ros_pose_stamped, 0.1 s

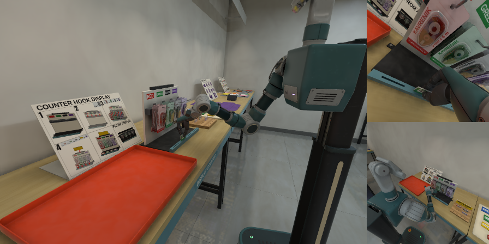R 557 -133 50, 1 -11 -99, 91 -41 6, 0, tips 15 39 124, 24 51 126, 7 54 125, -10 43 56, -22 42 51. Base. Camera 394 792 400, 17 -94 -28, -98 -18 2
pose: {position: {x: 0.5570, y: -0.1333, z: 0.0500}, orientation: {x: 0.840, y: 0.539, z: -0.024, w: 0.049}}
gripper: {position: 0.0000}
thumb: {thumb_x: 0.0153, thumb_y: 0.0392, thumb_z: 0.1245}
index: {index_x: 0.0240, index_y: 0.0509, index_z: 0.1258}
middle: {middle_x: 0.0066, middle_y: 0.0543, middle_z: 0.1246}
ring: {ring_x: -0.0104, ring_y: 0.0433, ring_z: 0.0557}
little: {little_x: -0.0221, little_y: 0.0421, little_z: 0.0512}
base: {forward: 0.0000, left: 0.0000, turn_left: 0.000}

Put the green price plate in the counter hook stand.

pose: {position: {x: 0.5558, y: -0.1367, z: 0.0454}, orientation: {x: 0.842, y: 0.539, z: 0.003, w: 0.025}}
gripper: {position: 0.0001}
thumb: {thumb_x: 0.0194, thumb_y: 0.0540, thumb_z: 0.1193}
index: {index_x: 0.0232, index_y: 0.0483, index_z: 0.1236}
middle: {middle_x: 0.0061, middle_y: 0.0500, middle_z: 0.1227}
ring: {ring_x: -0.0102, ring_y: 0.0428, ring_z: 0.0558}
little: {little_x: -0.0217, little_y: 0.0420, little_z: 0.0512}
base: {forward: -0.0001, left: 0.0001, turn_left: 0.000}
